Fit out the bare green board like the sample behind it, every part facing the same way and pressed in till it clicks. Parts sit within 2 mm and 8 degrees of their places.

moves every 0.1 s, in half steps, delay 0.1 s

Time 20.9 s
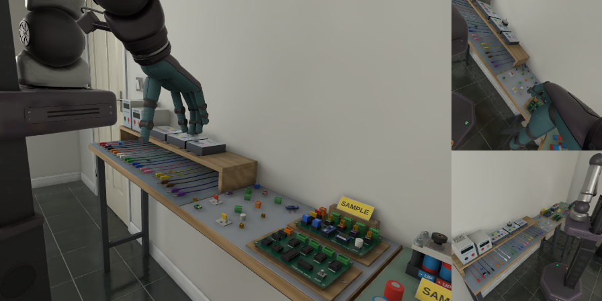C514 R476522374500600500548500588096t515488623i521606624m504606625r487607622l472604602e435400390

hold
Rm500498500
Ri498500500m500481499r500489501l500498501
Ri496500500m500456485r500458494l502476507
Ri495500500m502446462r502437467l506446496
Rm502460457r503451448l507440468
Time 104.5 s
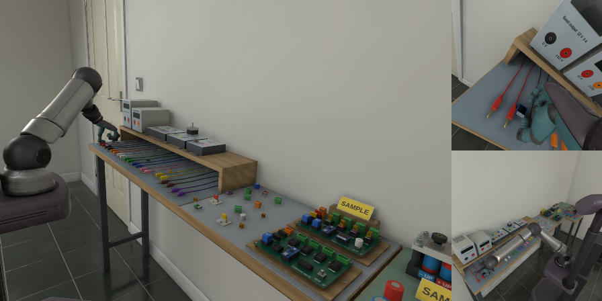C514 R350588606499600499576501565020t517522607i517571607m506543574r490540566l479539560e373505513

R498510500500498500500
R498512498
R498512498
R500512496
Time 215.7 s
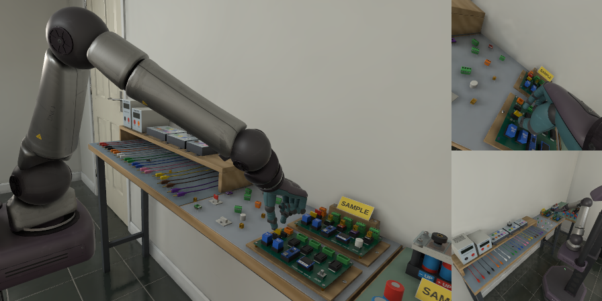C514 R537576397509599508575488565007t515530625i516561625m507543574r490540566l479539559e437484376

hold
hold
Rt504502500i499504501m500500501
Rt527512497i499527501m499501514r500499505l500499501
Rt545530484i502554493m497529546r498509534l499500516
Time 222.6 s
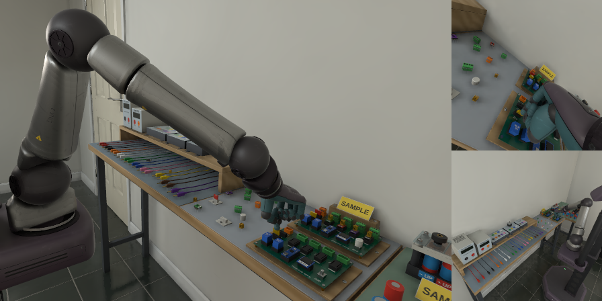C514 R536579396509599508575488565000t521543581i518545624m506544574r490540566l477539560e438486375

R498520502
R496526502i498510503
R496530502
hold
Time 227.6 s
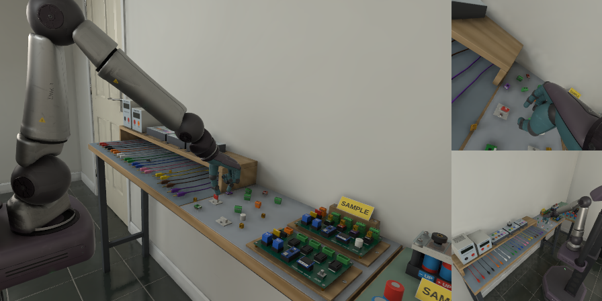C514 R503578446507600505582492556012t515528625i515565626m506544574r490540566l479539560e416473398

R480512522t500503500i500497500m500499500r500500499l501500500
R491510509t501508497i502491497m500500499l500500499
Rt500501500i500502500m500500501r500500501l500500501
hold
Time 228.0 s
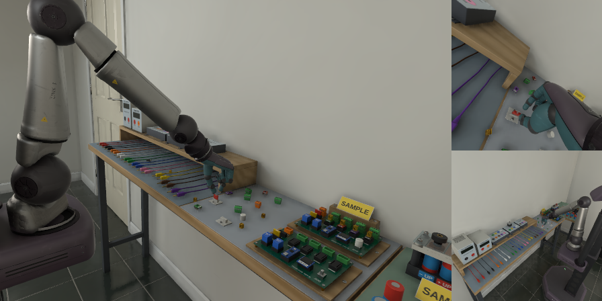C514 R499580451507600505582492556000t516535623i517556624m506544574r490540565l479539559e415473400

R500498498
Ri499502501
Rl500500499
Rt500499500
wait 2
R496510504498500500500
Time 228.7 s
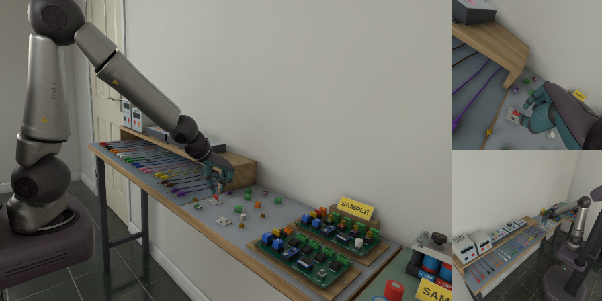C514 R499580451507600505582492556005t515532624i515561626m506544575r490540566l478539559e415473400

R493520507498502500500
R493526507
R496524504
R498518500
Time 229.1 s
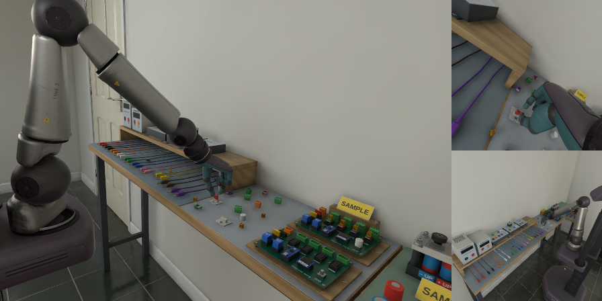C514 R498583452507600504583492556005t515532624i515561626m506544575r490540566l478539559e417474401

R498514500
hold
R500504500500500502500
R500500498
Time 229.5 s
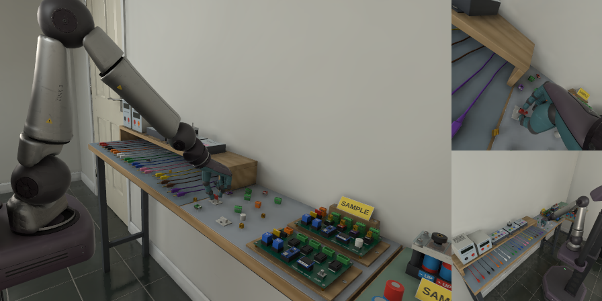C514 R498585452507600504583492556005t515532624i515561626m506544575r490540566l478539559e419474400

Rt500504500i501495500
hold
Rt500504500i501494500
Rt500504500i501494500
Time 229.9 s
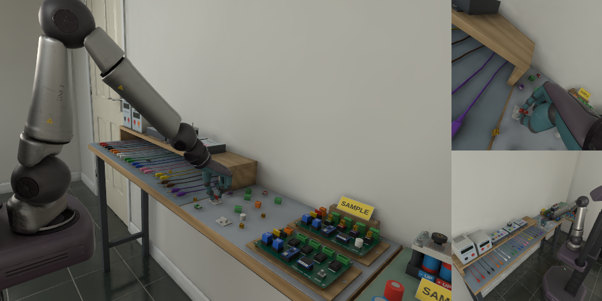C514 R498586452506600504583493556001t515535624i516558626m506544575r490540566l478539559e420474401

Ri501494499
Rt499504500
Rt500504499i500494498m500500499r500500499
Rt501512495i502487495m500500497r500500497l501500498
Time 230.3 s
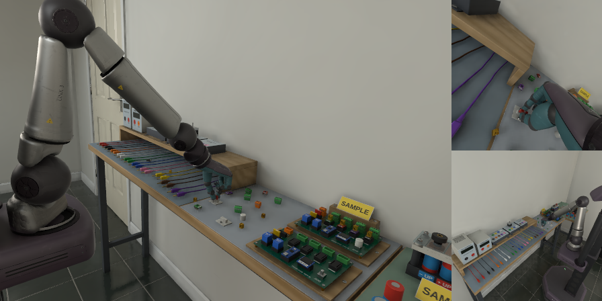C514 R498586452506600504583493556000t515537625i517553626m506544575r490540566l478539559e419474401

Rt503519492i504479491
Rt503520491i504478490m500500497r500500497l501501497
Rt503519492m500500497r500500497
Rm500500497r500500497l501500498
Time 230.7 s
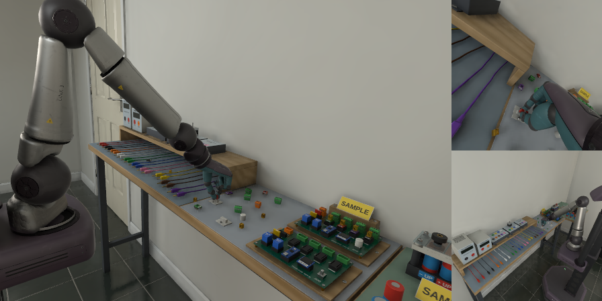C514 R498586452506600504583493556000t515539624i517552625m506544572r490540563l479539557e420474401

Rm500500497r500500497l500500498
Rm500500497r500500497l500500498
hold
Rm500500497r500501497l500501498
R500496498
R507478489m500500497l500501498
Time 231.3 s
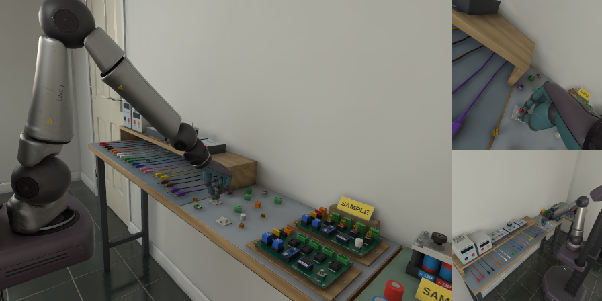C514 R498586452506600504583493556000t515539624i517552626m506544566r490540559l479540553e420474401

R519458474m500501498r499501499
R544450444
R564454418
R582470398m500500499r500502499l500501499
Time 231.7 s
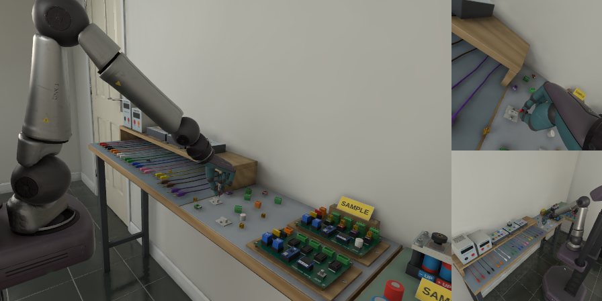C514 R501580448506600504583493556000t515539624i517552625m506545563r490542557l478541551e417474400

R591484390
R593496387
R593498387
R589498390
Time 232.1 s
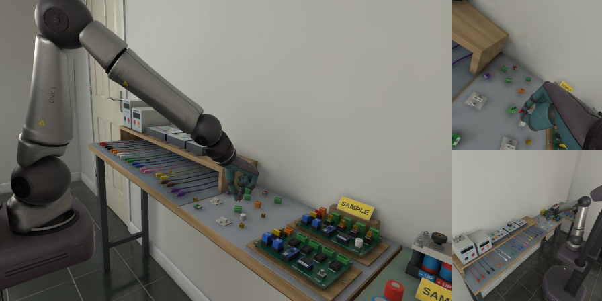C514 R517577430506600504583493556000t515539624i517552625m506545562r490543556l478542550e423476393

R585498396
R573500407
R564500420
R551504435
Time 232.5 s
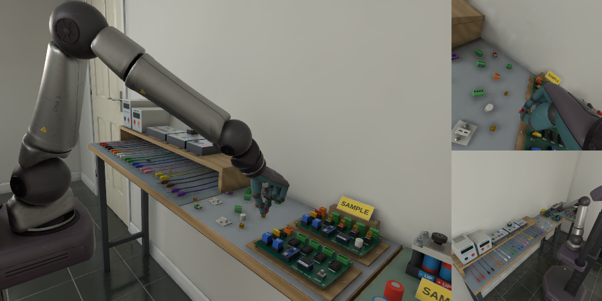C514 R532576411505600504583493556000t515539624i517552625m506545562r490543556l478542550e434480386

R539510452
R523514468500500498500
R512514485
R503508494
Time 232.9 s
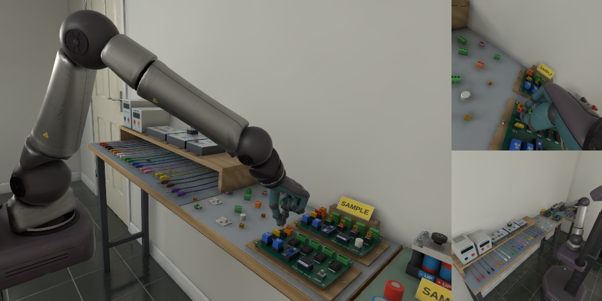C514 R540578402506600504583493556000t515539624i517552625m506545562r490543556l478542550e440485381

hold
R498500500
hold
hold
hold
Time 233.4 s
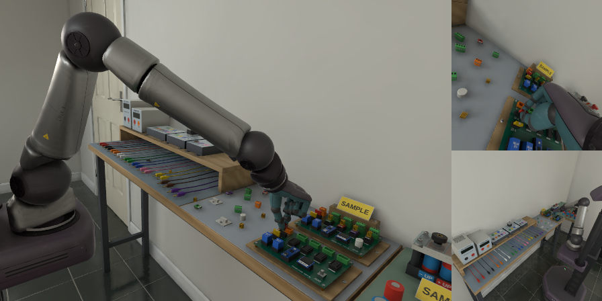C514 R541580401506600504583492556000t515539624i517552625m506545562r490543556l478542550e441485380

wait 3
R496500502498504496500
R496502502497508492500t504520492i503480491
hold
R498502500
R498504498
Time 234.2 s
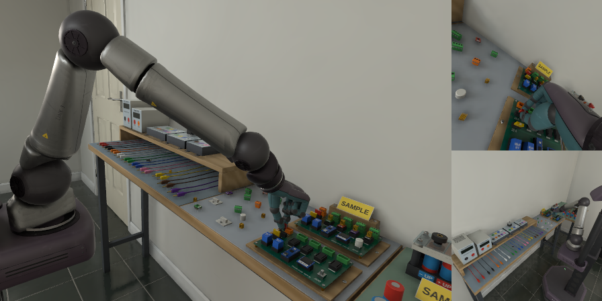C514 R541580401509600503584491553000t515539624i518552626m506545562r490543556l478542550e440484381

hold
R498504500
hold
R498502500
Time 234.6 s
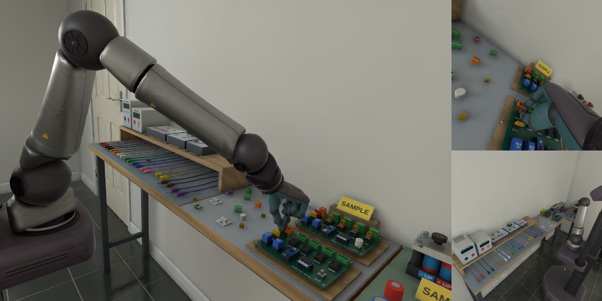C514 R541581401510599503584490553000t516539624i518552626m506545562r490543556l478542550e440485381

hold
hold
hold
hold
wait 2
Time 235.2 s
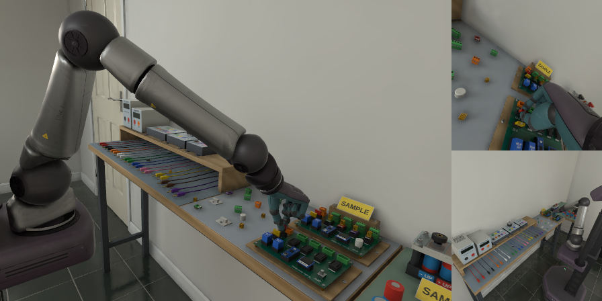C514 R541581401510599503584490553000t516539624i518552626m506545562r490543556l478542550e440485380

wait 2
R496502500500502498500
R496506500500504496500
Rt505519492i503479490
R498508500
hold
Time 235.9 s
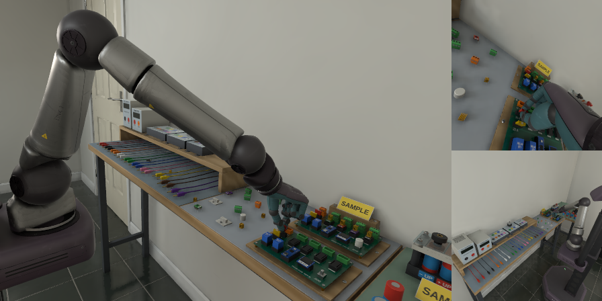C514 R541581401511599503585489552000t516540624i517552626m506545562r490543556l478542550e439485380

hold
R500506496
hold
hold
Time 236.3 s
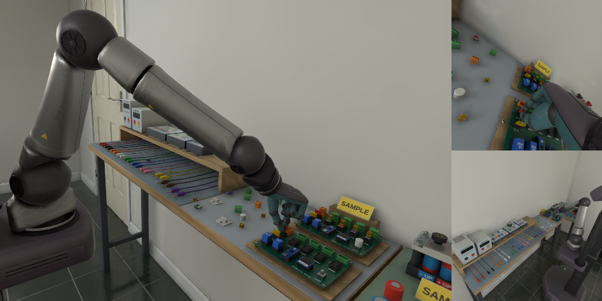C514 R541581401512599503585489552000t516539624i517552625m506545562r490543556l478542550e440485380

R498508496
R496508498
hold
R496508500
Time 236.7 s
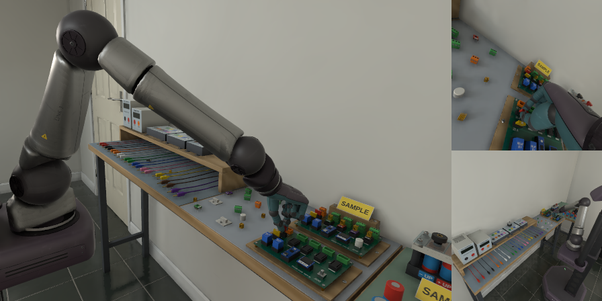C514 R541581401512599503585488552000t516539623i517552626m506545562r490543556l478542550e440485380

hold
R496508502
R498508502
R498508500
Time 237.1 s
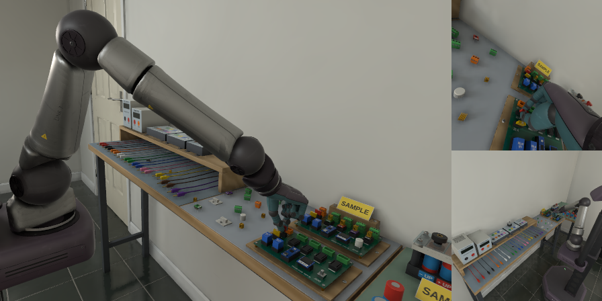C514 R541582401512599503585488551000t515540623i516552626m506545562r490543556l478542550e439485380

R500508498500500502500
hold
R500508498
hold
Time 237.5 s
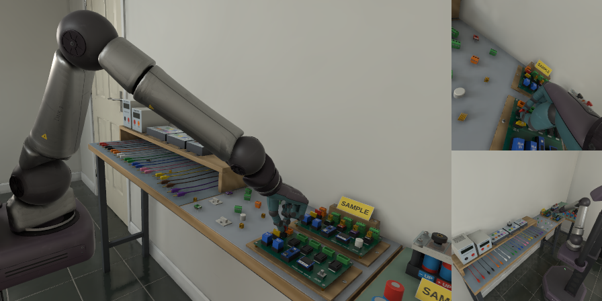C514 R541582401511599503585489552000t515540623i517552626m506545562r490543556l478542550e440485380

R498510498
hold
hold
hold
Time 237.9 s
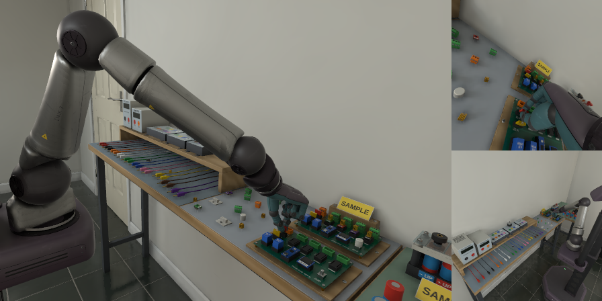C514 R541582401511599503585489552000t516540623i517552625m506545562r490543556l478542550e440485380

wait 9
Rt506526488i506473486
Rt506527487i506471485
R496512500t506528486i506471484
hold
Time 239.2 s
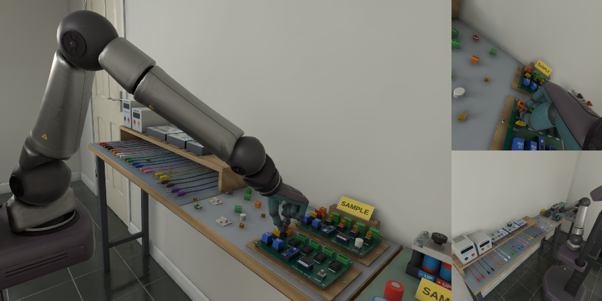C514 R541582401511599503585489552000t515540623i517552626m506545562r490543556l478542550e440485380

R496512500
R496514500
R496516500
R496518500
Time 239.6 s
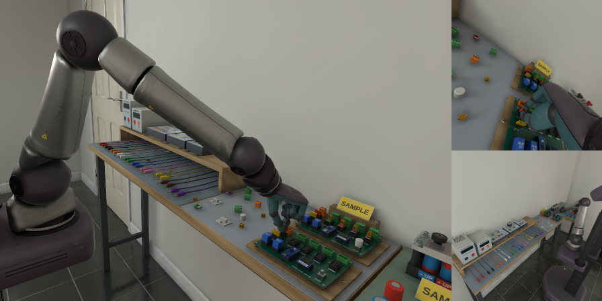C514 R541582401512599503585489551000t515541623i517552626m506545562r490543556l478542550e440485380

R496518500
Rt506526488i506470484
hold
hold
hold
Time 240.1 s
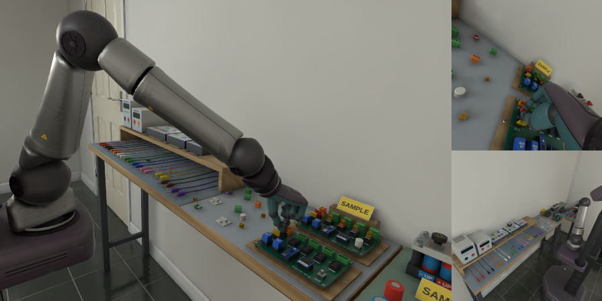C514 R541582401512599503585488551000t515541623i517553626m506545562r490543556l478542550e440485379

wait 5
R498512500
R498510500
R498506500
R498504500
hold
Rt505519492i504476489
Rt502507498i501492497
Rt500499500i500501500
Rt500497500i499503500
R500504500t500495500i500504500
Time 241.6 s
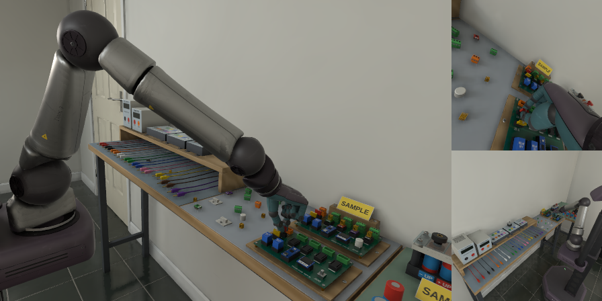C514 R540582401511599503585489552000t515540623i516554626m506545562r490543556l478542550e440485380

Rt500492501i499507499m500499505r500498503l500498503
Rt500490501r500499503
R498500500t500489502i499504500m500499508r500498506l501498506
Rt501489502i500501500m500500504r500499504l501499503
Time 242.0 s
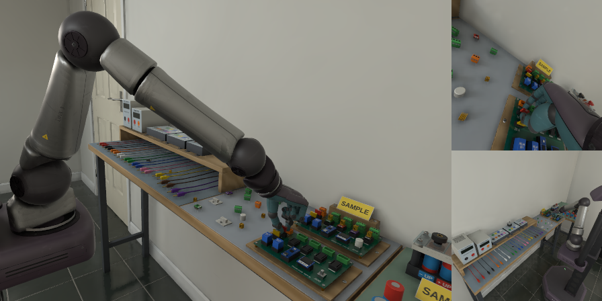C514 R541583401511599503585489552001t515536623i516561625m507544566r490542558l478540553e440485380

R498500500t501489502m500501504
R498500502t501489502m500500502r500500502l500500502
R498496502t500489502m500500502r500500502
R498494502500500498500t500489502i499502501m500500502r500500502
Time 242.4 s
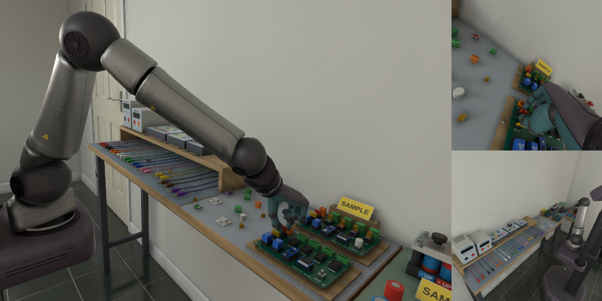C514 R541582401511599503585489551004t515533623i516560625m507544572r490541562l478539556e440485380

R498494502t501489502r500500502l500500502
hold
Ri500499500r500500502l501500501
Rr500499501
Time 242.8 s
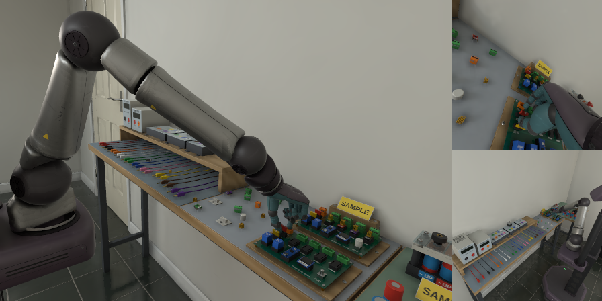C514 R542582402512599503585489552009t516529625i515562626m507544574r490541565l478539559e440485380

Rt500493501
hold
Rt499494501
hold
Rt499495500
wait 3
Rt499495501
hold
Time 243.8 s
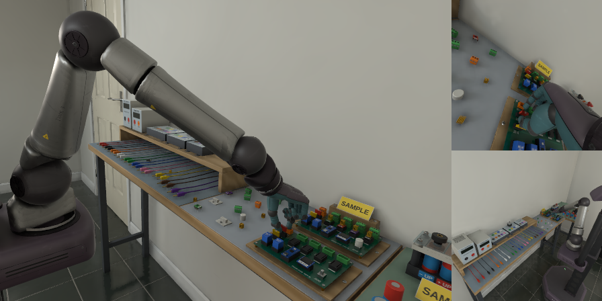C514 R541582402512599503585489552008t515529624i515561626m507544574r490540566l479539559e440485380

hold
R498496498
R498494500t499495501
R498480500
R498468498500498500500t499496501
R496466496502492500500t500497501
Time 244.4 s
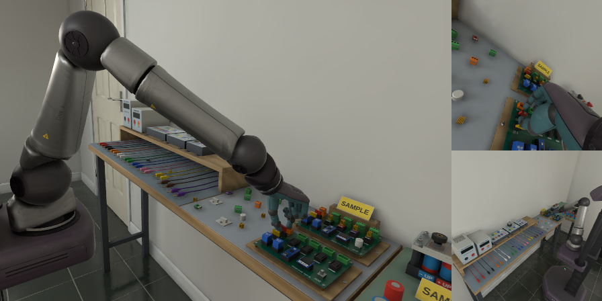C514 R541581402511599503585489551009t515528625i515561626m507544574r490540566l479539559e440485381

R497476494504484500500t500501500
R497486494506478501500t500506499
R496492496506478503500
R496496496504482502500t500505500
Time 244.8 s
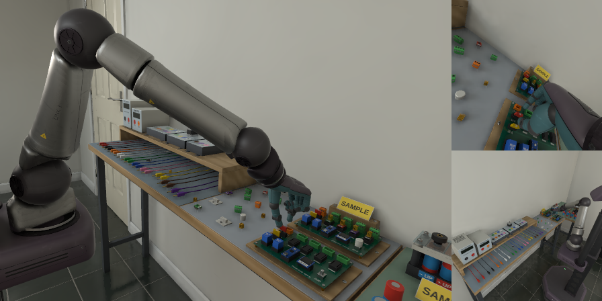C514 R541576401511599505581488558010t515528625i515561626m507544574r490540566l479539559e439485379

R498496498504488500500
R498496498502494500500
hold
hold
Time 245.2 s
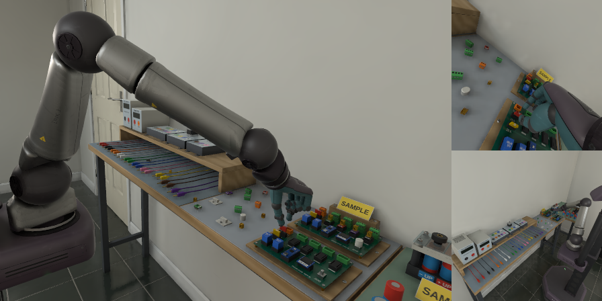C514 R541576401509599508576487564005t515532625i515561626m507544574r490540566l479539559e440486376

hold
Rt504501500i500505500m500500502
Rt528513496i499521501m499502517r500500505l500500501
Rt546531484i502553492m497526545r498509535l500499514
Rt544546468i505566479m496578543r493552553l492520540
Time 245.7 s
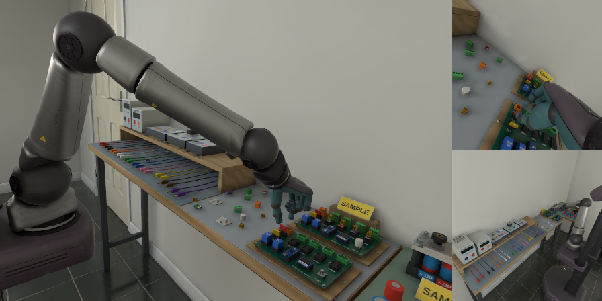C514 R541576401509599508576488564006t533539624i515576627m506544586r490539570l479539560e440486376

Rt519553458i510553475m499604507r492596529l481562537
Rt495543463i509528480m501578482r494587499l480581508
Rt488524480i506512489r500547482l488557489
Rt492507496i502501499m501506494l498521488
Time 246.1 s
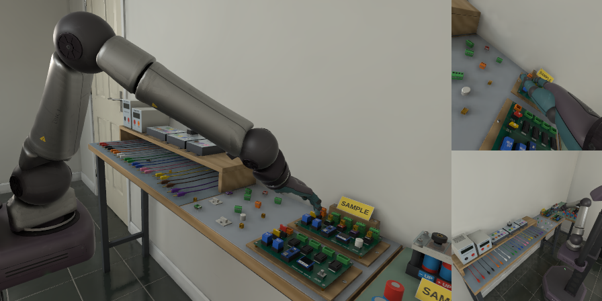C514 R541576401509599508576488564030t563599577i525639601m504648607r482633609l459609597e440486376

Rt498493506i495478518m500480514r501494504l501501499
Rt494478513i491445529m499432519r502457516l503480511
Rt484465511i492421521m501403487r505415497l511439507
Rt471457501i497432506m502422458r506417460l517427478
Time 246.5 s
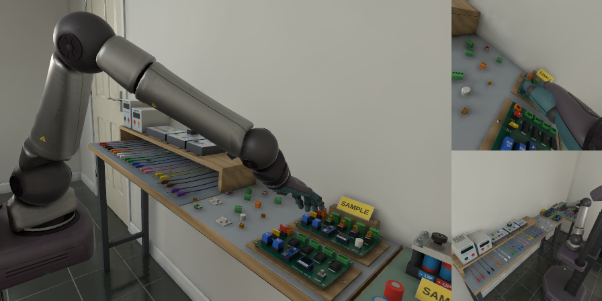C514 R541576401509599508576488564000t554588586i518603625m503601625r484608619l462604599e440486376

Rt473465494m503464458r505452451l513448461
Rt480477493i501485497m501492480l509483467
Rt491489497i501495499
Rt496497497m500500495r500500494l501500494
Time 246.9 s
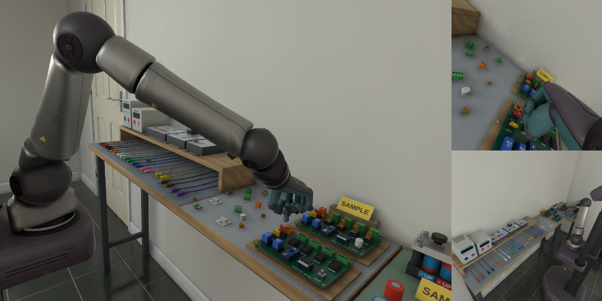C514 R541576401509599508576488564000t524546583i517551626m506544579r490540571l478538565e440486376

R498500500t499499498m500500495l500501496
Rt499499499
R498500500500498500500
R498500500
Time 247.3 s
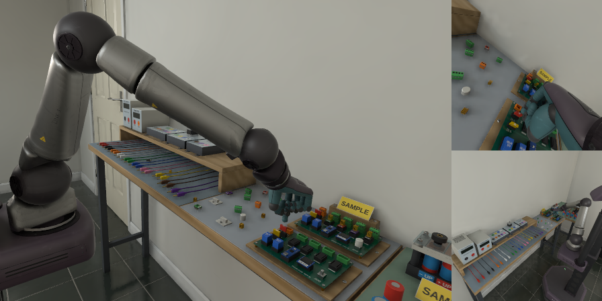C514 R541576401509599508576488564000t522544581i518548625m506544574r490540566l478539560e440486376

hold
R498500500
R498502500
hold
R498502500
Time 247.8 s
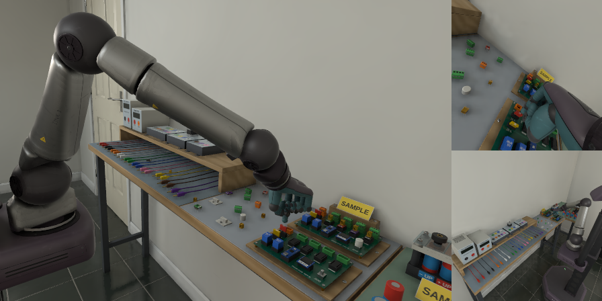C514 R541576400509599508575488565000t521544581i518548625m506543574r490540566l478539560e440486376

hold
R498500500
R498500500
R498502500
hold
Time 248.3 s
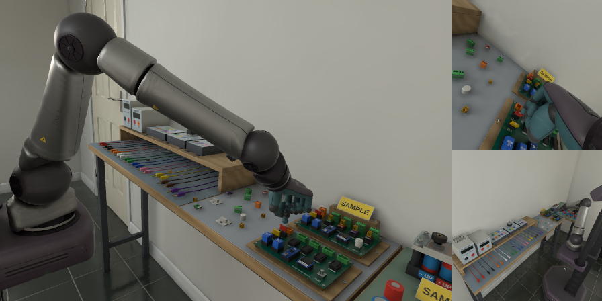C514 R541577400509599508575488565000t521544581i518548625m506543574r490540566l478539560e441487376

hold
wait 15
R498502502
R498504502
R498506502
